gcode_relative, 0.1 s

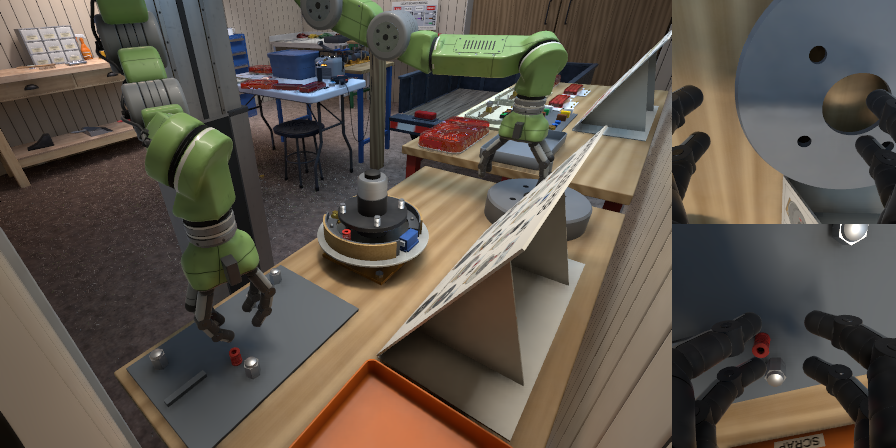R 463 -342 60, 0 1 -100, 27 96 1, 28, tips 19 -22 147, 18 22 147, -18 22 147, -18 -22 147. L 650 316 83, 0 0 -100, 100 -3 0, 110, tips 19 63 147, 18 -63 146, -18 -63 146, -18 63 146. Base. Camera 828 -533 450, -55 65 -53, 78 63 -5

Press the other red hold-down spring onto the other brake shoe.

T1 G91 G1 X0.2 Y-4.0 Z-1.4 A-0.3 B-0.1 C-1.9 S27.9
T2 G91 G1 X0.0 Y0.0 Z0.0 A0.0 B0.0 C0.0 S109.4
